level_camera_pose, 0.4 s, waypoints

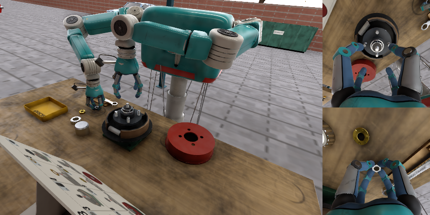R -288 469 711, 1 100 1, 63 -1 77, 16, tips 0 -14 122, 15 0 122, 0 15 122, -14 0 122. L -99 276 544, 1 100 0, -85 0 52, 75, tips 0 44 123, 45 0 123, 0 -45 123, -44 0 123. Base. Camera 488, 5 53 85, 100 -9 0
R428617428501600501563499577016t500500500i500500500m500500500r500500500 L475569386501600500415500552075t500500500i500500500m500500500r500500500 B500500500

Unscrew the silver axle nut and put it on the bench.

R428619428500600500562500578019t500498500i502500500m500502500r497500500 L475569386501600500415500552076i499500500 B499500500
